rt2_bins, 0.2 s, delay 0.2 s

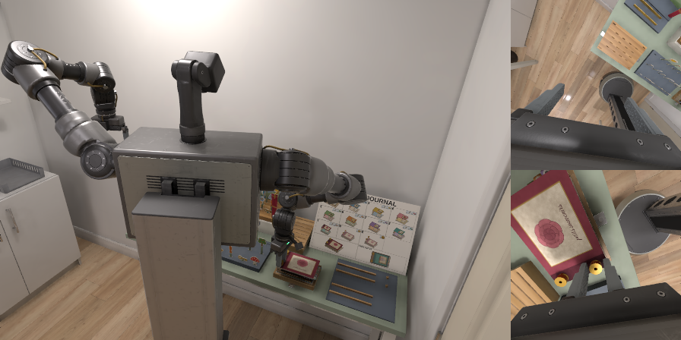R 302 -265 871, 0 0 -100, -86 51 0, 28. L 425 436 1292, 0 0 -100, 0 -100 0, 110. Base. Camera -719 -216 1797, 89 6 -45, 8 -100 3

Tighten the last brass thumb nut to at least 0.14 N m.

0 128 128 128 128 128 219 191 128 128 128 128 128 128 0 128 128 128
